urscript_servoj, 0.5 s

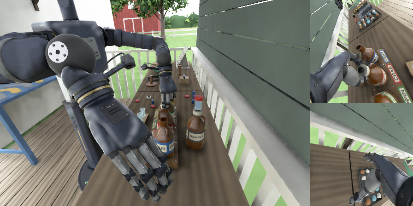R joints 91 65 -90 85 66 -62 44, 631 -440 347, 0 0 -100, 95 -30 0, 96, tips 15 -26 115, 21 120 115, 4 120 116, -13 121 113, -28 116 93. L joints 77 27 -91 93 75 -47 5, 538 -16 234, 0 0 -100, -45 89 0, 34, tips 14 -22 124, 23 -71 125, 6 -71 126, -10 -43 56, -22 -42 51. Torso joints 783. Base. Camera 753 -597 583, -37 80 -48, 92 39 -6
servoj([1.5950, 1.1298, -1.5772, 1.4917, 1.1479, -1.0903, 0.7732]) # right
rq_move(0) # right
set_thumb([0.015, -0.026, 0.115]) # right
set_index([0.021, 0.120, 0.115]) # right
set_middle([0.004, 0.120, 0.116]) # right
set_ring([-0.013, 0.121, 0.113]) # right
set_little([-0.028, 0.116, 0.093]) # right
servoj([1.3505, 0.4758, -1.5897, 1.6317, 1.3113, -0.8233, 0.0869]) # left
rq_move(166) # left
set_thumb([0.014, -0.022, 0.124]) # left
set_index([0.023, -0.071, 0.125]) # left
set_middle([0.006, -0.071, 0.126]) # left
set_ring([-0.010, -0.043, 0.056]) # left
set_little([-0.022, -0.042, 0.051]) # left
set_torso([0.783])
set_base([0.000, 0.000, 0.0000])

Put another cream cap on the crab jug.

servoj([1.5937, 1.1299, -1.5776, 1.4897, 1.1485, -1.0879, 0.7718]) # right
set_little([-0.028, 0.117, 0.093]) # right
servoj([1.3214, 0.3123, -1.4875, 1.2241, 1.9188, -1.1716, -1.1322]) # left
rq_move(205) # left
set_thumb([0.019, -0.059, 0.110]) # left
set_index([0.021, -0.051, 0.119]) # left
set_middle([0.006, -0.052, 0.119]) # left
set_little([-0.021, -0.041, 0.051]) # left
set_base([0.000, 0.000, 0.0004])
